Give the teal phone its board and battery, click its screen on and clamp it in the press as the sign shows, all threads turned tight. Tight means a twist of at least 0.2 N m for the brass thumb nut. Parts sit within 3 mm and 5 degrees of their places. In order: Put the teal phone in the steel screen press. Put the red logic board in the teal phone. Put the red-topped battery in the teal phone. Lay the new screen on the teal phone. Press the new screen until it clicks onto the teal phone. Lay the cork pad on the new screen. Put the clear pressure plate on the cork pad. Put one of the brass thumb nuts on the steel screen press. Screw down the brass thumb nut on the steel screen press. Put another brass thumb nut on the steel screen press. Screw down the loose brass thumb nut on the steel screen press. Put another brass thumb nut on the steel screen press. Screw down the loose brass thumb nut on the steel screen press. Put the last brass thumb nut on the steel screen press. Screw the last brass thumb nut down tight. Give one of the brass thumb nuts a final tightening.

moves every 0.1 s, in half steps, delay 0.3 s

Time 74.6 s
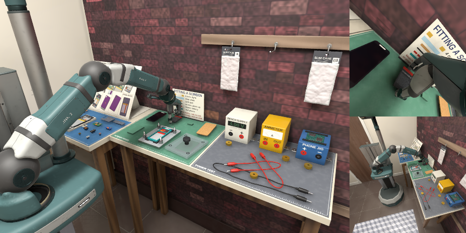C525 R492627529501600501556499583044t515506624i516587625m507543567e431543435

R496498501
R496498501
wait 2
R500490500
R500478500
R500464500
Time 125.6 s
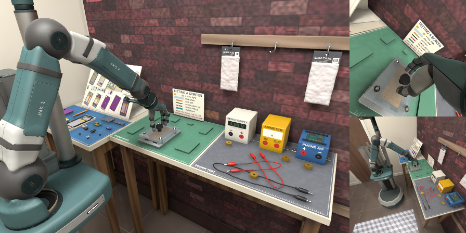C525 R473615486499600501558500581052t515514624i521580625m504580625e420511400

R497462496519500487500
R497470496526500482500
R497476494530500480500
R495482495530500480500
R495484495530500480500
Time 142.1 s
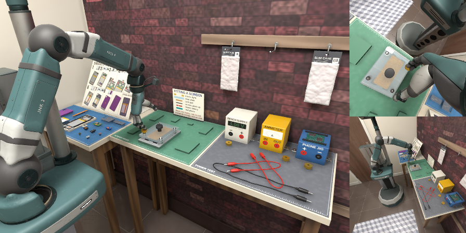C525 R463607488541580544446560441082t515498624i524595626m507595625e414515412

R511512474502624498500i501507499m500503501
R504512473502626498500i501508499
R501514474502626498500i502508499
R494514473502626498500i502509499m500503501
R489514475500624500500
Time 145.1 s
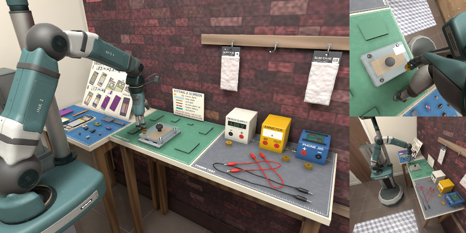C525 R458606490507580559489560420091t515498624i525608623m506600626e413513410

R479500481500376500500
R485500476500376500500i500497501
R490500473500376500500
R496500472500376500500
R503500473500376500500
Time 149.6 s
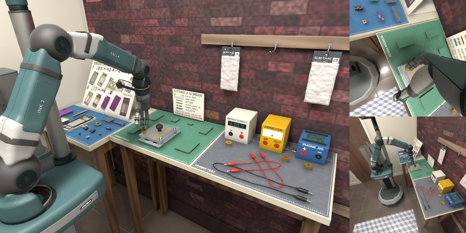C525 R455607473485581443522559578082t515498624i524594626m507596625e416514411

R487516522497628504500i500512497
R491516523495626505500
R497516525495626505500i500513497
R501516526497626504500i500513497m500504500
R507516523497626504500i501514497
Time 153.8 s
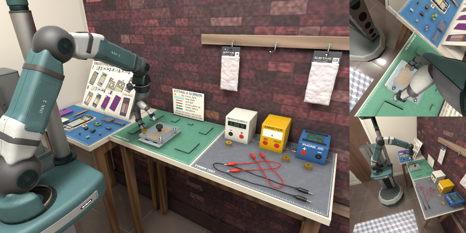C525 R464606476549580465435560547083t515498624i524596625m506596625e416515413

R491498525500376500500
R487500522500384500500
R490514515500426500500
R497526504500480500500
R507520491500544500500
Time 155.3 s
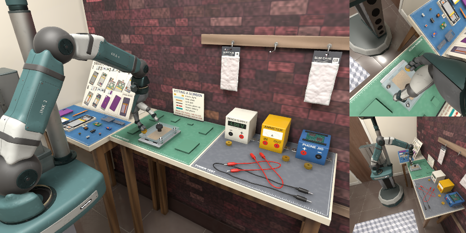C525 R463607476545580460440560553081t515498624i523592626m506595625e417516413

R475516493498626502500i501511498
R474516499496626503500i501511498
R474516505497626504500
R478516513497626504500i501512497
R480516517497628504500m500503500
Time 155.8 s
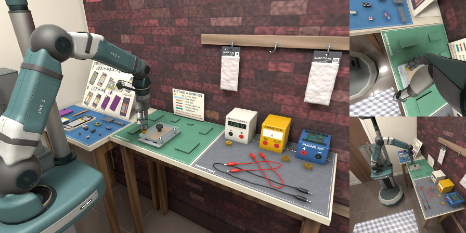C525 R456608473491581442514559580082t515498624i524593626m507596625e416514411

R485516520497628504500i501513497
R489516524497628504500i501513497
R496516527497626504500i501514497m499504500
R501516526495626505500
R509516525497628504500i501514496
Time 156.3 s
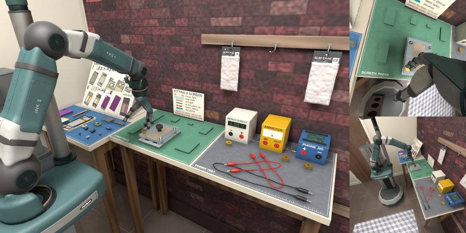C525 R449608480442581491580559516082t515498624i524593626m507595625e414512407

R515516522497628504500i501514496
R518516518496626503500i501515496
R522516513498626502500i501515497m500504501
R525516507498626500500
R524516501498618500500i501515497
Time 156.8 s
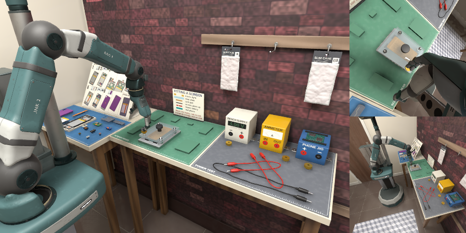C525 R451607488460580545554560442082t515498624i524594625m506596625e413512408

R516518500500578500500
Ri501516496
hold
hold
Ri501517496
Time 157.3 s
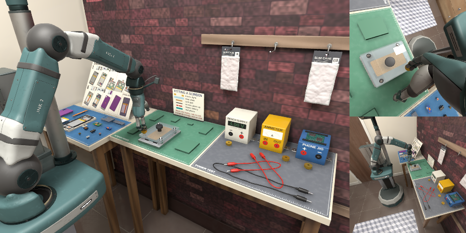C525 R459607490514580558481560422083t515498624i524594626m507596625e414514411

Rm499503500
R500510500502504500500i501517495
R500496500
R494490499502476500500i501517494
R482492498502428500500i501513496m500499500
R475498497502392500500i500503499m501498500
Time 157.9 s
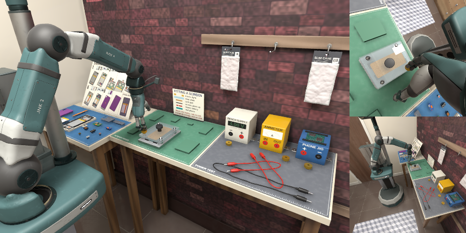C525 R459607490515580557479559422083t515498624i524595626m506597625e414514412

R475500495502378500500i499489504m501497500
R476498489502376500500i499486504
R478498483500376500500i499488503m500499500
R483500478500376500500
R489502475500376500500
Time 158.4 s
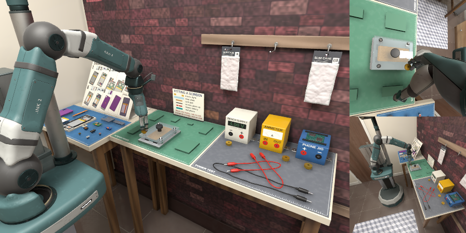C525 R453606489476580555531560426089t515498624i524608622m507597625e413513409

R492500473500376500500
R498500472500376500500
R506500473500376500500
R513500474500376500500
R515500478500376500500
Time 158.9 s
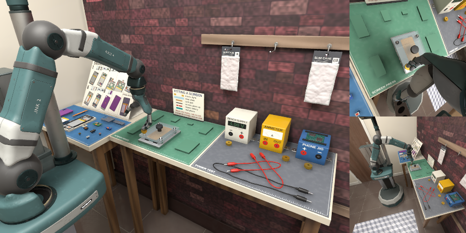C525 R448606481440580496580560505083t515498624i524596625m507596625e414512408

R520500481500376500500
R524500487500376500500
R527500492500376500500
R528500500500376500500
R527500506500376500500
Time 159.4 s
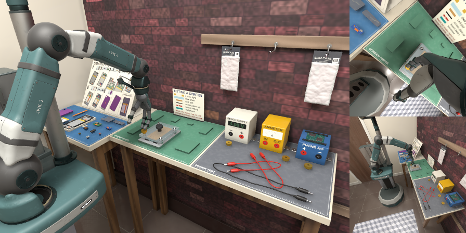C525 R452606473471580448539560570083t515498624i524596625m507596625e416513409

R524502511500376500500
R520500515500376500500
R517500520500376500500
R513500524500376500500
R508500527500376500500
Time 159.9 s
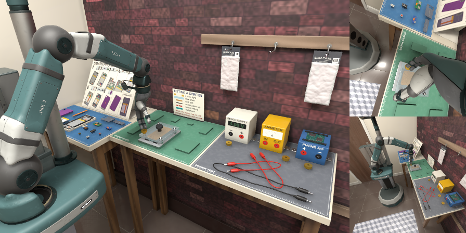C525 R462606474535580451454560566083t515498624i524596625m507596625e417515412

R501500526500376500500
R493500525500376500500
R487500524500376500500
R488506520500404500500
R493520509500450500500
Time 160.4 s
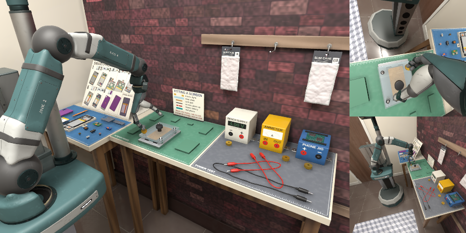C525 R466606483559580510421560487083t515498624i524596625m507596625e415515413

R502524498500512500500
R510516487500574500500
R516514482500612500500i501504500m500502500
R513514476502624500500i501506499
R508512473502626498500i501507499m500503500
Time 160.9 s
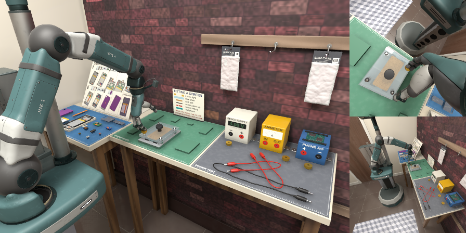C525 R463608487543580542443560444081t515498624i523592626m506594625e414515413

R504514471502626498500i502508499m500504500
R496514472502626500500i502509499m501504501
R490514473500626500500i502509499
R485514476500628500500i502510499
R481516480500628500500
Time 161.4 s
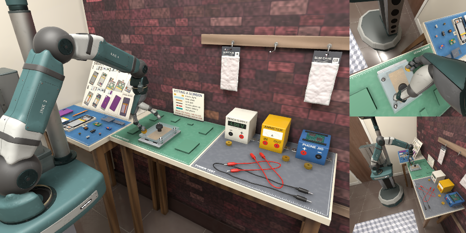C525 R465608479558580483423560522081t515498624i523592626m506595625e416516414

R478516485498626502500i502510498m500503501
R475516491498626502500i502511498
R473516497498626502500i502511497
R474516501496628503500i502512497
R475516509497626504500i502513497
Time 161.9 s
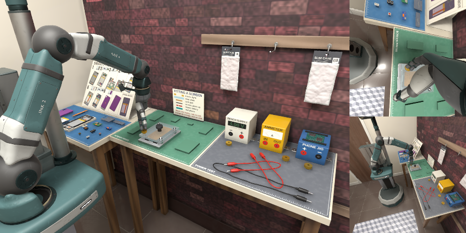C525 R457608473504581441495559580082t515498624i524593626m507596625e416515411

R478514515497626504500
R482514518497626504500i502513497m499504500
R489516524497628504500i502513497
R492516519497602504500i502514497m499504500
R495514509495552505500
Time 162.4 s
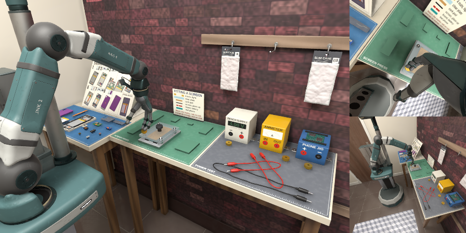C525 R450608476453581466565558548082t515498624i524594626m507595625e415513408

R496516503494516503500m498505501
R496516501496504503500i501514497
hold
Ri502515496
hold
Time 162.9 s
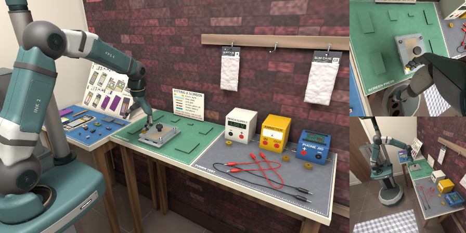C525 R448608482441580504580559497083t515498624i524594626m507596625e414512408

Rm499503500
hold
Ri503514496
hold
R501516504496532503500
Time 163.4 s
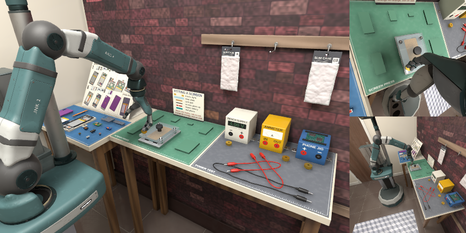C525 R448608482441580504580559498083t515498624i523595625m506596625e414512408

R504516516496580503500
R509516521496614503500i503515497
R513516522496626503500
R518516518498628502500
R522518515498628502500i503517496m499503501
R523518509498628502500
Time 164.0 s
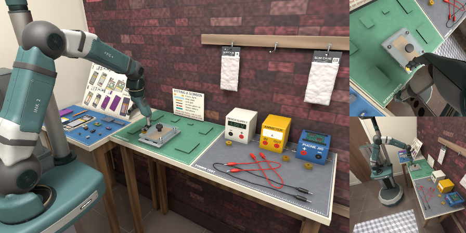C525 R451608487456580541560560447083t515498624i524594626m506596625e413512408

R527518504498626502500i503517495
R520510499498596500500i503518494
R510496499500548500500
R496490499502484500500i502517495m499503500
R484492498502424500500m500500499
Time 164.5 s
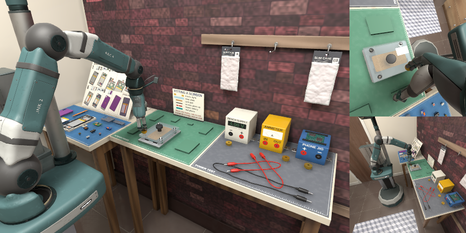C525 R459608490512580558483560422083t515498624i524595626m506596626e414514411

R477498497502390500500i499501500m501498499
R475500493500378500500i498488504m501498500
R474500487500376500500i498486504
R478498483500376500500i499489503m500499500
R483500478500376500500i499495501
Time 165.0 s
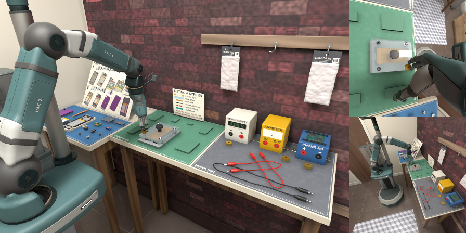C525 R453606489475580555533560427089t515498624i525607623m506597625e413513409

R489500475500376500500
R494500473500376500500
R500500472500376500500
R506500473500376500500
R511500474500376500500
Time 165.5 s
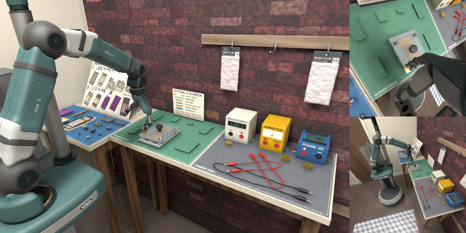C525 R448606482440580508579560489083t515498624i524596626m506596625e413512408

R517500478500376500500
R522500483500376500500
R525500489500376500500
R525502493500376500500
R526500501500376500500
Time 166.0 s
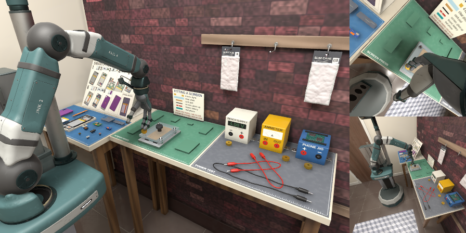C525 R453606473472580447537560571083t515498624i524596626m506596625e416514409

R527500506500376500500
R526500513500376500500
R522500515500378500500
R517500520500376500500
R511500525500376500500
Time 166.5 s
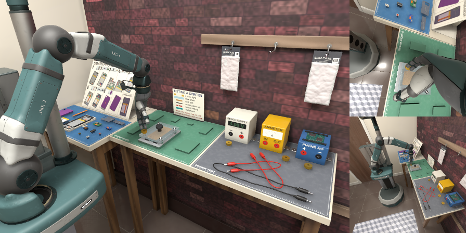C525 R461606474530580448460560569083t515498624i524596626m506596625e417515412

R506500527500376500500
R499500526500376500500
R493500525500376500500
R487500524500376500500
R488508520500408500500
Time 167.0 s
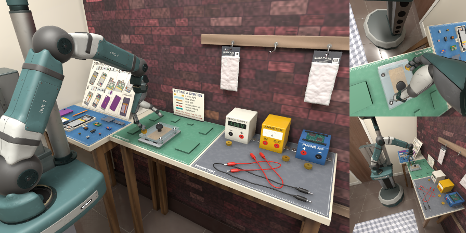C525 R466606482560580504420560494083t515498624i524596626m506596625e416515413

R495520509500456500500
R503520496500520500500
R512514484500578500500
R515512480500612500500i501504499
R513512476502624500500i501505499
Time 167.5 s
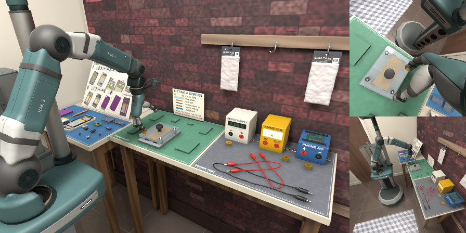C525 R463608487544580541442560445081t515498624i523593626m506595625e415515413

R506510473502628498500i502506499
R502510471502628498500i502507499m501502501
R494512473500626500500i502507499m501502501
R488512473500626500500i502508499m501502501
R483512476500626500500
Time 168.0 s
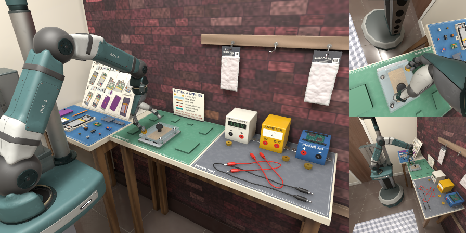C525 R465608480559580488422560515081t515498624i523592626m506595625e416516414

R479512481500626500500i502508499m501503501
R484512486498596500500i502509499
R493512491498548502500
R497514492i502509498
R499514494m499502500
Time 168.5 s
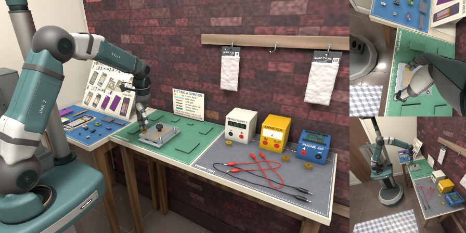C525 R459608473517580443478559577082t515498624i524594626m507596625e417515412

R499514494496502503500i501510498
hold
R493514495496532503500i501510498
R481514496496580503500m499501500
R476514501497614504500
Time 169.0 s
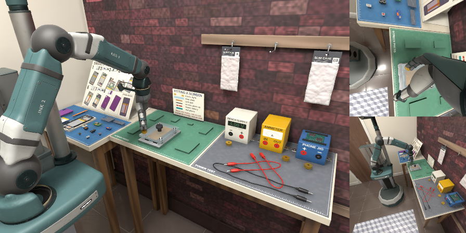C525 R458608473511581442487559580083t515498624i524595626m507597625e417515411

R474514505497626504500i501511497
R475512511497628504500
R478512517497626504500i501512497
R485512520497626504500i502512498m499501501
R489512524496626503500i502513498
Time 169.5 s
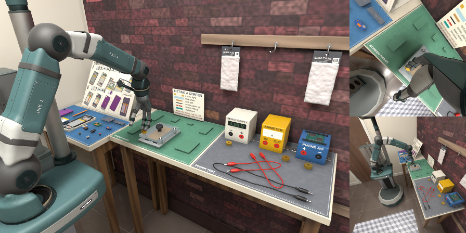C525 R452608474465581453548558566082t515498624i524594625m507596625e416514410

R496512527496628503500
R502512528498628502500
R507514525498626502500i502515496
R513512524498626502500t500501500i502515496m501501501
R513500519498596502500t500512500i501496499m501500500
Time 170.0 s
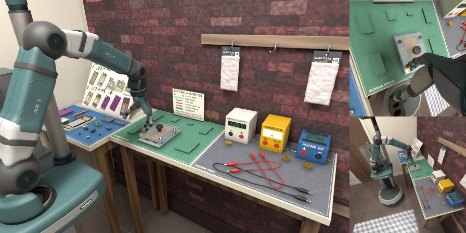C525 R448608483441580512579560486082t515498624i523593626m505596625e414512408

R507480509498548502500i500492499
R498470500500490500500t500511500i500489500
R490472489500442500500t500511500i500488500
R488484483500414500500t500511500i500488500
R490490483500406500500t500510500i500489500
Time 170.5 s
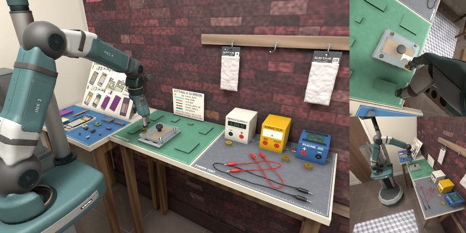C525 R452605488464580548548560436069t515508624i524588625m506596625e413512408

R493492479504404497500t500502500i500499500m500495500
R499498476507404493500t501513497i499494499m500487499
R505506475516406484500t500502500i500498500m500489500
R511516476523406473500m500488500
R516520482527406462500m500488500
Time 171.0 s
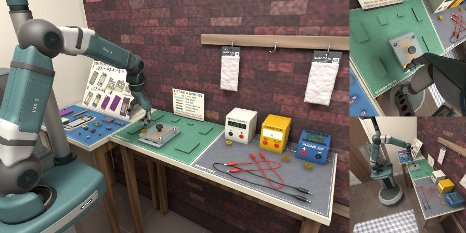C525 R448602482441580510580560489049t515520624i524575625m506593625e412511406

R517522492524406454500t500499500i500499500m500495500
R516522500519406449500t501514497i499492499m500496499
R513522506515408444500t500499500i500499500m500496500
R508520511512408438500t500505499i500498500m500495500
R500518518511410430500t500493501i500504500m500498500
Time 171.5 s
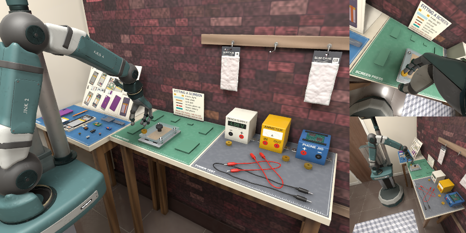C525 R453607478472595487569530566036t515523624i524571625m506576625e409507398

R498520514507434445500i500503500m500499500
R499526506503470473500t500495501
R498528502
R498526502500500500500
R498518500
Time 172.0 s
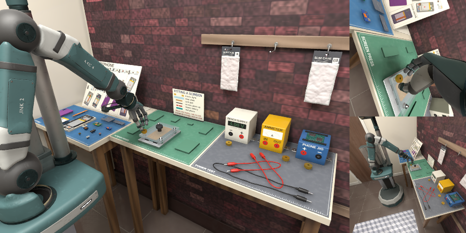C525 R456612481530595495514500599033t515523624i523571625m506572625e405505395

R500512500t500502500
R500508500500500500500t500511500i500489500m500489500
Rt500511500
Rt500505500i500495500m500494500
Rm500499500
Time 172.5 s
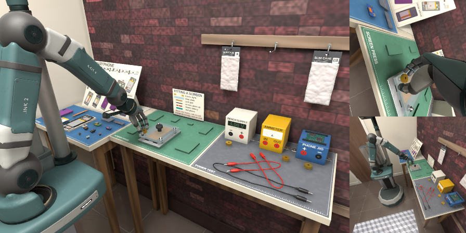C525 R456617481531595496514500599033t515523625i524571625m506571625e407507398

Rt501514495i499493498m500494497
Rt503526490i498487496m499488494
Rt503530487i498484494m499485493
hold
Rt504530487i498484494m500484493
Ri497485495
Rt504529488i497486496m500485494
Rt504527489i497487496
R502500500501506504500t504526490m499486494
R504500499502514512500t504524491i498488496m499487494
R504498499502522516500t504523492i498489497m500488495
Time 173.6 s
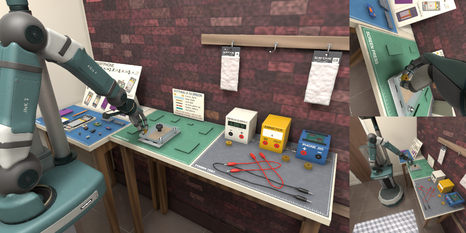C525 R456618481531595496514500599017t514531624i524563625m506564625e407507398

R506498499504524518500t504522492i498490497
R506498499506524517500t505521492i498491497m500489495
R506500497506524517500t506520493m499489496
R506500497506524515500i498492497m499489496
R506498497506524515500t506521492i498492497
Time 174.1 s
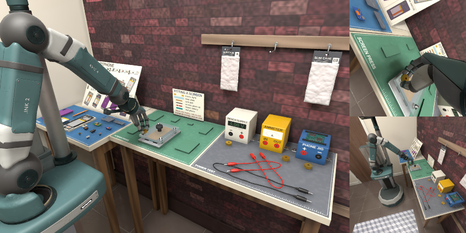C525 R456618481519598495528500596017t513531624i524562625m507564625e408507399

R505500495506520511500t504522492i498492497m500488495
R505500495503510506500t504524491i498491497m499487494
Rt504525490i498489496m499485494
R504500497t504526490
Rt504527489i498488496
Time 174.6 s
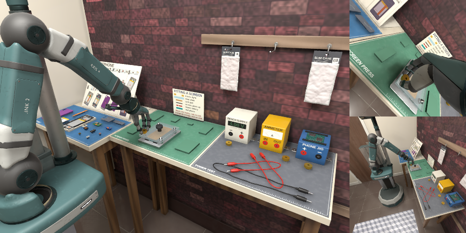C525 R456618481506600498546499589017t515531624i524562625m507565625e408507399

R504500497501506504500
R505500495505516509500
R507500495508524513500
R507500495510526515500t504525490i498489496
R507500495510526515500
R505500495510526513500t504524491i497490496m500486494
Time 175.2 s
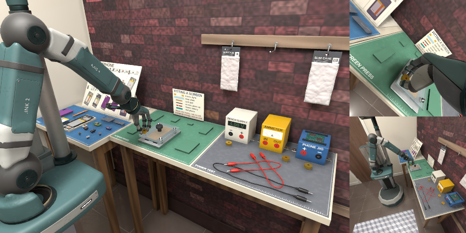C525 R456618481501600500552500585016t515532624i524562625m506565625e409507398

R505500495512524513500
R505500493512524513500t505522492m500487495
R505500495509520509500t506522492m499487495
R503500496505510505500t507523492
hold
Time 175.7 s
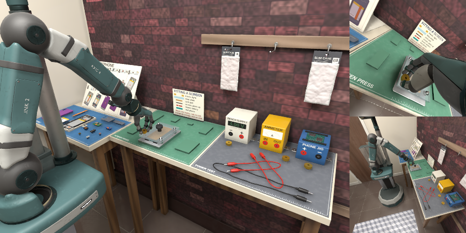C525 R457618481491599509568500573016t514532624i524562625m507564625e409507398

hold
Rt505516495i498492498m499491497
Rt502505499i499498499m500497499
Rt500499500i500501500m500501500
Rt500497500i500503500m500503500
Rt500494500i500505500m500505500
Rt501492500i500507500m500508500
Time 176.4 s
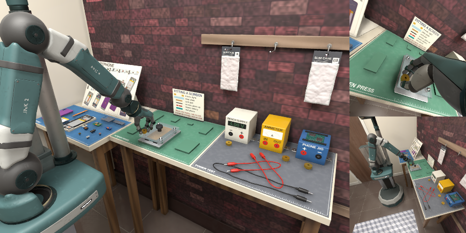C525 R457618481487598514574500567018t513531624i524563625m506565625e409507398

Rt502494500i499506500m500508500
Rt502498500i500502500m500506500
hold
Ri500499500m500502501
R500500500497494496500m500501501
